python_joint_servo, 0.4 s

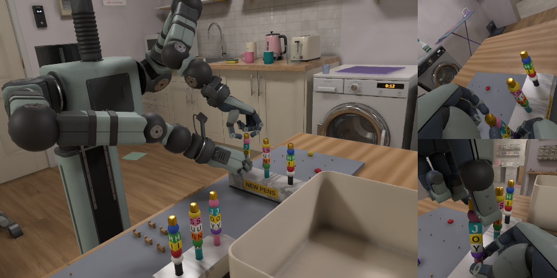R joints 88 23 79 98 22 23 -17, 541 104 67, -6 74 -67, 100 8 0, 2, tips 14 29 104, 13 49 105, 6 38 52, -8 36 47. L joints 137 0 45 101 68 -9 60, 542 113 140, 22 -14 -97, -53 -85 0, 12, tips 14 -22 90, 14 -56 91, 5 -36 62, -8 -34 56. Torso joints 642. Base. Camera 1003 -509 410, -65 69 -32, 74 67 -8
right.servo_j([1.545, 0.401, 1.378, 1.702, 0.391, 0.402, -0.296])
right.gripper.move(0.002)
right.move_thumb(0.014, 0.029, 0.104)
right.move_index(0.013, 0.049, 0.105)
right.move_middle(0.006, 0.038, 0.052)
right.move_ring(-0.008, 0.036, 0.047)
left.servo_j([2.384, 0.001, 0.791, 1.755, 1.183, -0.156, 1.054])
left.gripper.move(0.012)
left.move_thumb(0.014, -0.022, 0.090)
left.move_index(0.014, -0.056, 0.091)
left.move_middle(0.005, -0.036, 0.062)
left.move_ring(-0.008, -0.034, 0.056)
torso.move(0.642)
base.move(0.000, 0.000, 0.000)

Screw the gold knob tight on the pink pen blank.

right.servo_j([1.544, 0.399, 1.378, 1.701, 0.391, 0.402, -0.296])
right.gripper.move(0.000)
right.move_thumb(0.015, 0.039, 0.101)
right.move_index(0.014, 0.041, 0.102)
right.move_ring(-0.008, 0.036, 0.048)
left.servo_j([2.382, 0.002, 0.785, 1.744, 1.178, -0.156, 1.042])
left.gripper.move(0.006)
left.move_thumb(0.014, -0.027, 0.091)
left.move_index(0.014, -0.051, 0.092)
left.move_middle(0.005, -0.037, 0.062)
